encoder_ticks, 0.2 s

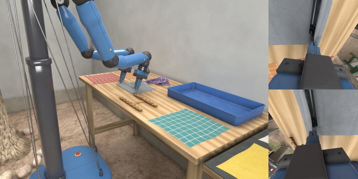R joints -14 20 73 5 -112 -75, 472 -104 42, -33 0 -95, 95 0 -33, 2. L joints -13 19 75 4 -112 -76, 471 113 42, -32 1 -95, -95 0 32, 2. Torso joints 735. Base. Camera -265 -1200 478, 52 79 -32, 84 -54 1
1894,2275,2884,2102,775,1190,2,1902,2266,2898,2090,772,1178,2,735,0,0,2048

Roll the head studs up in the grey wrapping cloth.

1900,2311,2812,2110,770,1184,5,1906,2300,2829,2098,766,1174,5,735,0,0,2048
